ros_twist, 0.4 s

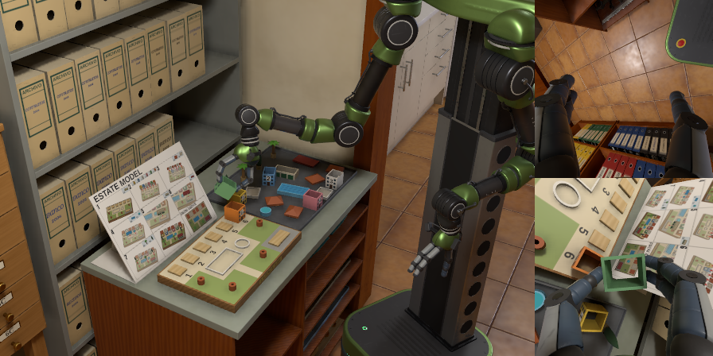R 603 -378 944, 67 9 -74, 71 -40 59, 51, tips 0 -34 145, 12 34 146, -12 34 146. L 236 216 828, 43 0 -90, -90 1 -43, 126, tips 0 75 145, 12 -74 147, -12 -74 147. Base. Camera 1457 1282 2095, -44 -73 -52, -86 52 0

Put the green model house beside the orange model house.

right_twist: {linear: {x: 0.092, y: 0.098, z: -0.077}, angular: {x: 0.77, y: 0.55, z: -0.94}}
right_gripper: {position: 0.036}
right_thumb: {thumb_x: 0.000, thumb_y: 0.000, thumb_z: 0.000}
right_index: {index_x: 0.000, index_y: 0.000, index_z: 0.000}
right_middle: {middle_x: 0.000, middle_y: 0.000, middle_z: 0.000}
left_twist: {linear: {x: 0.000, y: 0.000, z: 0.000}, angular: {x: 0.00, y: 0.00, z: 0.00}}
left_gripper: {position: 0.126}
left_thumb: {thumb_x: 0.000, thumb_y: 0.000, thumb_z: 0.000}
left_index: {index_x: 0.000, index_y: 0.000, index_z: 0.000}
left_middle: {middle_x: 0.000, middle_y: 0.000, middle_z: 0.000}
cmd_vel: {linear: {x: 0.000, y: 0.000}, angular: {z: 0.000}}
